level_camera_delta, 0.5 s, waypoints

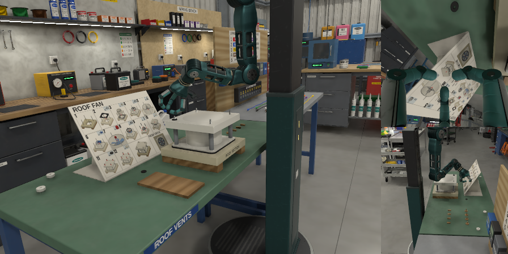R -126 259 1298, -57 82 -3, 6 1 -100, 34, tips 0 -25 136, 22 12 136, -22 13 136. Base. Camera 1233, -2 26 97, 100 6 0

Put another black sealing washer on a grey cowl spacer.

R535522541489536461501t500500500i500500500m500500500
